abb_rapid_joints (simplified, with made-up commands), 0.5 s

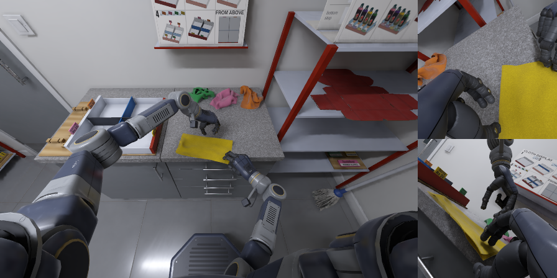R joints 82 -23 -47 87 74 -69 -108, 466 -91 -1, 58 46 -67, 53 41 74, 34, tips 15 22 124, 24 71 125, 6 72 125, -10 40 66, -21 40 59. L joints 16 68 -78 54 90 -57 -44, 594 -3 67, 0 0 -100, -30 95 0, 30, tips 15 -25 125, 23 -69 126, 6 -70 126, -10 -40 66, -21 -39 60. Torso joints 652. Base. Head 0 52. Camera 109 0 636, 61 0 -79, 0 -100 0
T_ROB_R: MoveAbsJ [82.2,-22.7,-46.9,86.8,74.2,-69.4,-107.7], v10, fine, tool0;
T_ROB_R: g_MoveTo 34.5;
T_ROB_R: Set_thumb [15.1,22.4,124.1];
T_ROB_R: Set_index [23.7,71.4,125.4];
T_ROB_R: Set_middle [6.0,72.3,125.2];
T_ROB_R: Set_ring [-9.5,39.9,65.7];
T_ROB_R: Set_little [-20.8,39.5,59.1];
T_ROB_L: MoveAbsJ [15.6,68.2,-78.3,53.7,90.4,-56.9,-44.1], v10, fine, tool0;
T_ROB_L: g_MoveTo 29.7;
T_ROB_L: Set_thumb [14.7,-24.6,124.5];
T_ROB_L: Set_index [23.3,-68.7,125.5];
T_ROB_L: Set_middle [6.3,-69.7,125.6];
T_ROB_L: Set_ring [-9.9,-40.2,66.3];
T_ROB_L: Set_little [-20.9,-39.1,59.9];
Set_torso [652.2];
Set_base [0.0,0.0,0.0];
Set_head [0.0,52.0];

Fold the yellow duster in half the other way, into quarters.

T_ROB_R: MoveAbsJ [82.3,-22.5,-49.3,88.0,73.8,-67.5,-105.6], v30, fine, tool0;
T_ROB_R: g_MoveTo 4.6;
T_ROB_R: Set_thumb [16.2,46.1,119.2];
T_ROB_R: Set_index [22.8,55.8,122.6];
T_ROB_R: Set_middle [6.0,57.5,122.3];
T_ROB_R: Set_ring [-9.5,41.0,63.7];
T_ROB_R: Set_little [-20.8,39.5,57.1];
T_ROB_L: g_MoveTo 29.9;
T_ROB_L: Set_thumb [14.8,-24.3,124.6];
T_ROB_L: Set_index [23.3,-68.0,125.5];
T_ROB_L: Set_middle [6.3,-69.8,125.6];
T_ROB_L: Set_ring [-10.0,-40.1,66.6];
T_ROB_L: Set_little [-20.6,-39.1,60.1];
Set_base [-0.2,0.1,0.0];
